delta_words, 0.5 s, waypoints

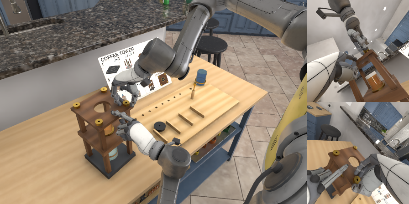R -86 512 594, 1 100 1, -94 1 33, 29, tips 15 29 134, 26 72 136, 6 75 135, -11 43 70. L -105 585 524, -75 49 44, 43 87 -24, 0, tips 27 -85 102, 31 -119 131, 5 -44 70, -11 -40 63. Base. Camera 836, 2 65 76, 100 -2 0

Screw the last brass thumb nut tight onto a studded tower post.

R left 1 down 2 away 3 tipnear 1 ccw 30 close 26t502520494i499488497m500488497r500500499 L left 1 down 5 tipnear 1 tipright 1t500500500i499520505m500500499r500500500 B500500500
